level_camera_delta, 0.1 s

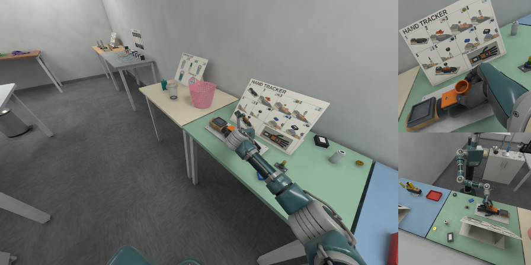R 224 473 552, -13 57 81, 99 5 12, 22, tips 16 21 124, 14 70 125, 6 45 63, -10 43 56, -22 42 51. Base. Camera 1347, 0 66 75, 100 0 0

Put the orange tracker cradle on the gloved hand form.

R500506499500500500485t501523494i504477493m500500500r500500500l501499500 B500500500
